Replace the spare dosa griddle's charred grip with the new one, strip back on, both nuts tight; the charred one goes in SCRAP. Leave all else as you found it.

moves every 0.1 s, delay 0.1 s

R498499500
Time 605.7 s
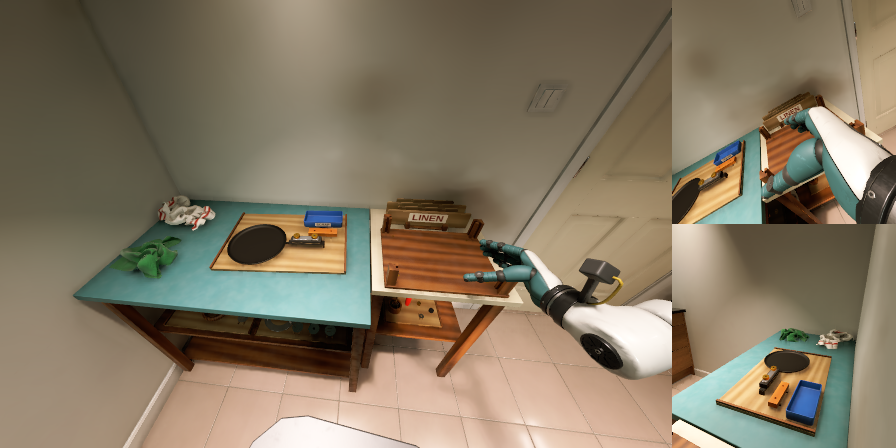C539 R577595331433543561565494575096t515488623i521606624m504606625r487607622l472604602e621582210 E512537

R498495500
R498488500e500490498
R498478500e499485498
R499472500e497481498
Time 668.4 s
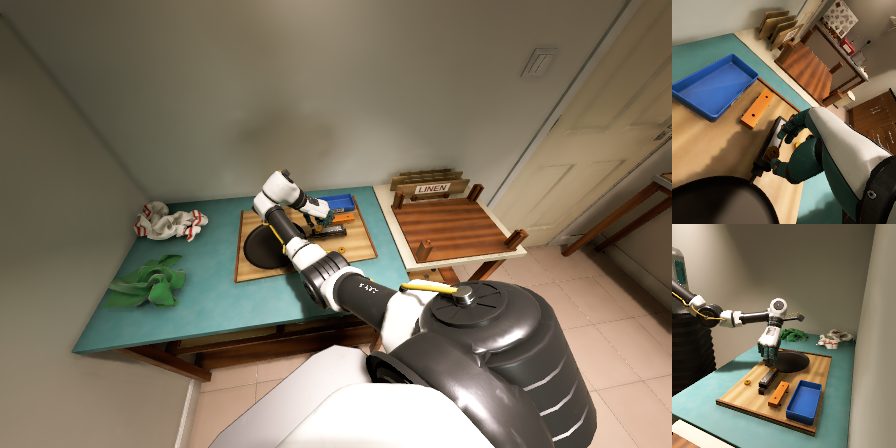C548 R486649386500600500598500522029t515525624i523570625m506570624r490540565l479539559e496609308 E462547

R500507498500513500500t500497501i500501501m500501501r500500501l500500501
R500508498500514500500m500501501
R500507498500514500500
R500506498500512500500
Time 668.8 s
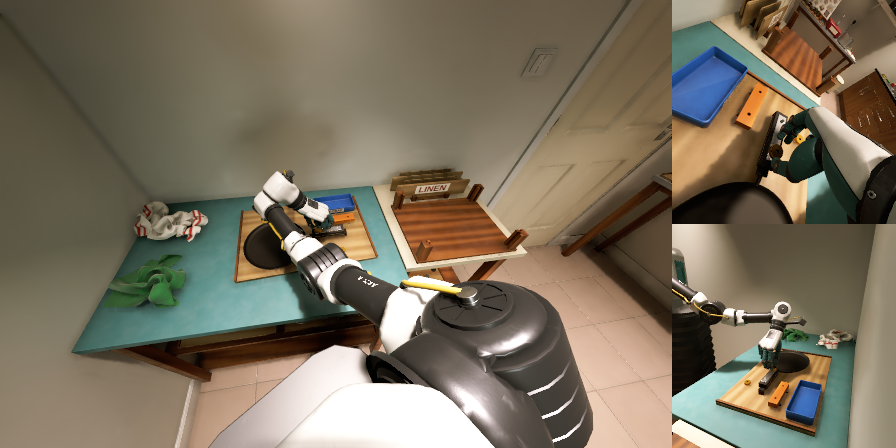C548 R486653385500600500600500502031t515524624i523570626m506571625r490540566l479539559e494604312 E462547

R500504498500509500500
R499502499500506501500
hold
R500499499500501500500
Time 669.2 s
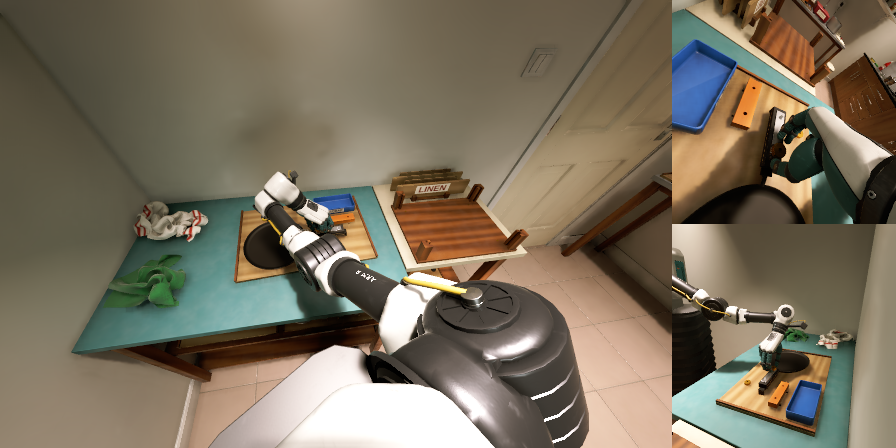C548 R486655385500600500600500493032t515524624i523570626m506571625r490540566l479539560e493601313 E462547

hold
Rt500505500i500494500m500495500
hold
Rt500505500i500494500m500494500
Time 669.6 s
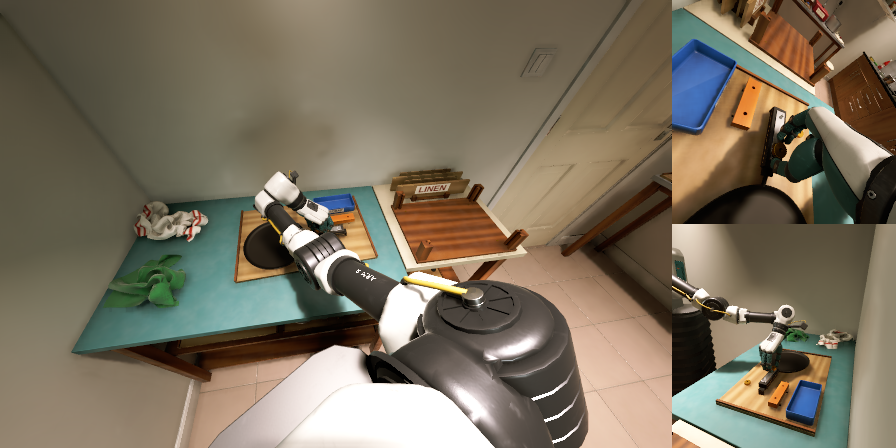C548 R486655385500600500600500493025t515527624i523566626m506567626r490540566l479539560e493601314 E462547

Rt500502500i500495500m500495500
Rt500504499i500498499m500498499r500500499
R500498498t501510497i500496498m500497498r500500497l500500498
Rt501516495i499493497m499495497
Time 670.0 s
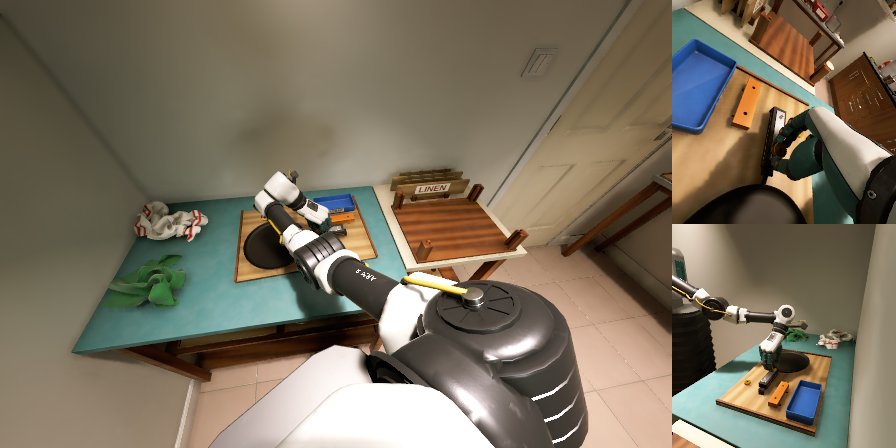C548 R486655385500600500600500493020t515528624i524563625m506563625r490540566l479539560e493601314 E462547

Rt501516495r500500497l501500497
Rt501516496i499492498m500494498r500500497
Rr500500497l501501498
Rr500500497l500500498
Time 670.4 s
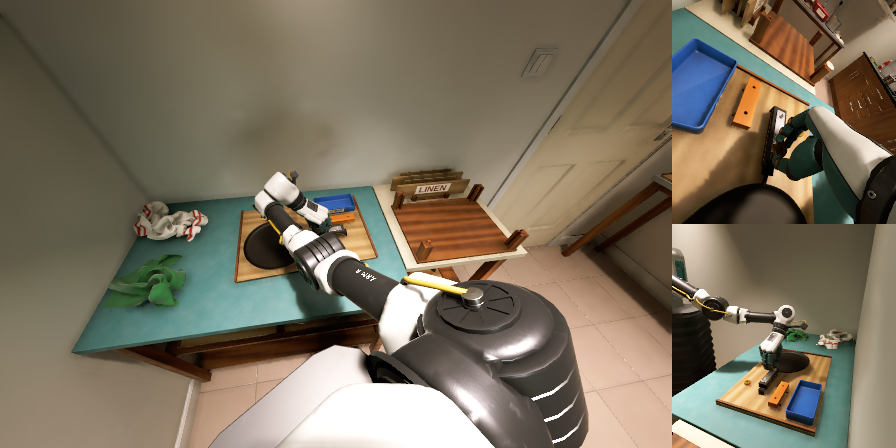C548 R486655385500600500600500493017t515530624i524562625m506562624r490540562l479540556e493601314 E462547

Rr500500497l500500498
Rt501516495l500500498
R501498499501498500500r500501497l500501498
R501498499501488500500
R500498499500474500500l500501498
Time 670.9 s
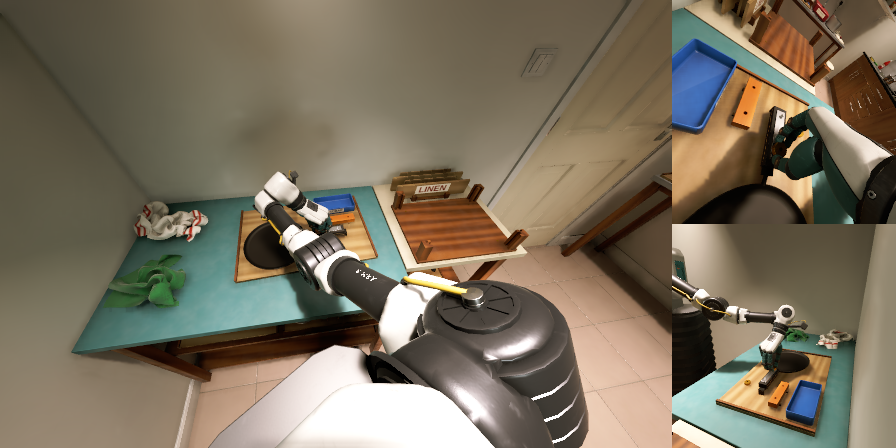C548 R486655385500600500600500495017t515530624i524562625m507562624r490540558l478540553e494603312 E462547

R500498499500458500500
R500498499500448500500r500501499
R501498499501442500500
R501498499501438500500
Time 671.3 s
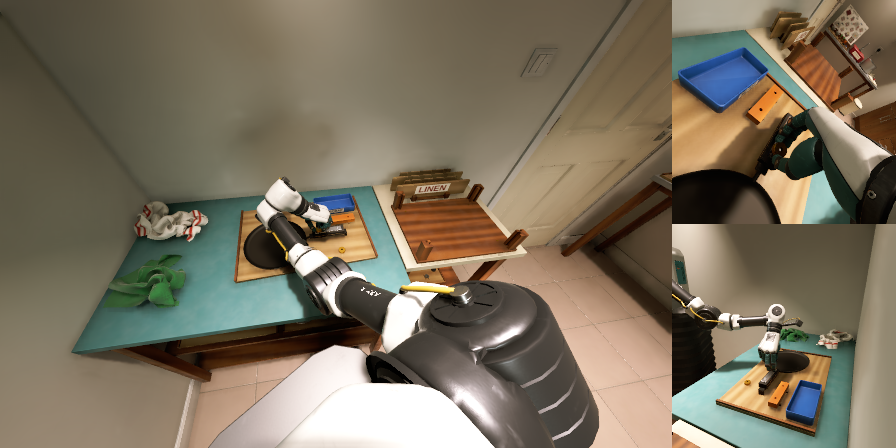C548 R486655386500600500588501548017t515530624i524562625m506562624r490541557l478541552e502618300 E462547

R501498499501437500500r499502499l500501499
R500498500500438500500
R500498500500437500500
R500498500500437500500
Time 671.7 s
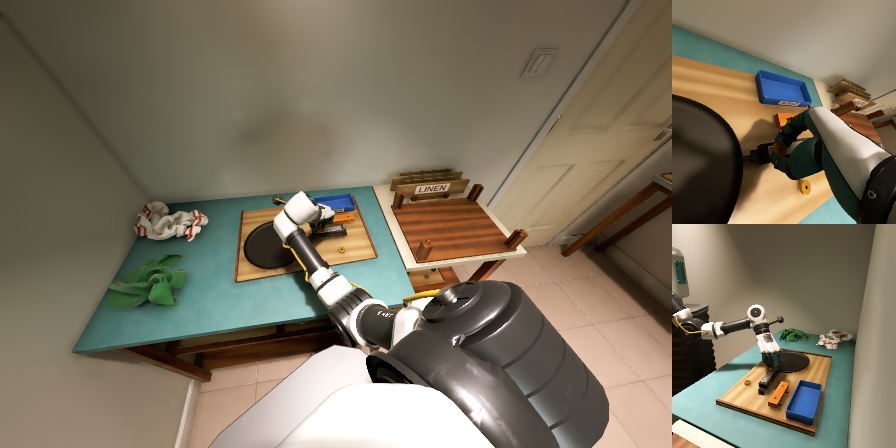C548 R486655386500600499525501597017t516530624i524562625m507562624r490543556l478542551e518627293 E462547

R499498500501438500500
R499498500501439501500
R499498499500440501500
R499498499499440501500
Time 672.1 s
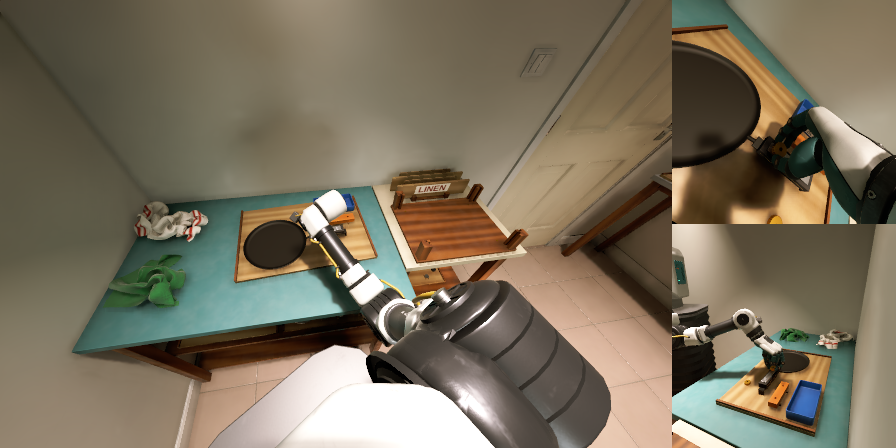C548 R485655386501600500456500590017t516530624i524562625m507562624r490543556l478542551e532627296 E462547

R499499499499441500500
R499498499499442501500
R499498499499443501500
R499498499499442501500
